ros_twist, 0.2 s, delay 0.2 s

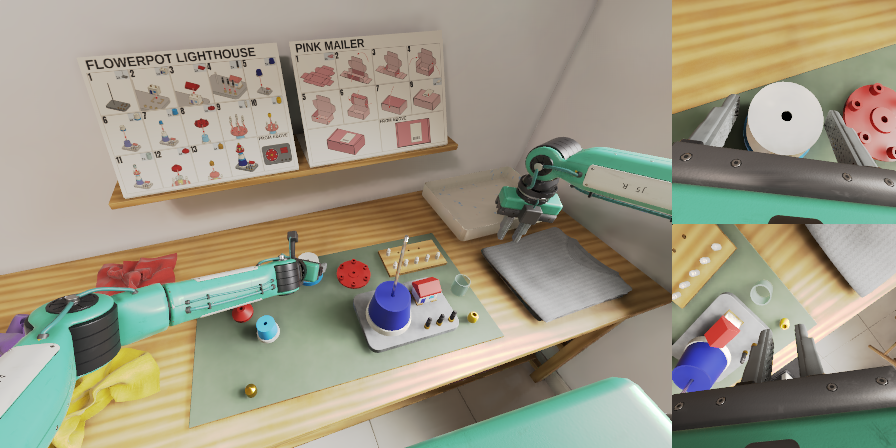R 506 -552 1041, 0 0 -100, -50 -87 0, 23. L 705 -87 840, 65 -37 -67, -50 -87 0, 89. Base. Head -15 44. Camera 135 -24 1553, 70 -18 -69, -26 -97 0

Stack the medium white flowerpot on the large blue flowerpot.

right_twist: {linear: {x: 0.000, y: 0.000, z: 0.000}, angular: {x: 0.00, y: 0.00, z: 0.00}}
right_gripper: {position: 0.023}
left_twist: {linear: {x: 0.001, y: 0.002, z: -0.002}, angular: {x: 0.01, y: 0.01, z: 0.00}}
left_gripper: {position: 0.060}
cmd_vel: {linear: {x: 0.000, y: 0.000}, angular: {z: 0.00}}
head: {pan: 0.00, tilt: 0.00}
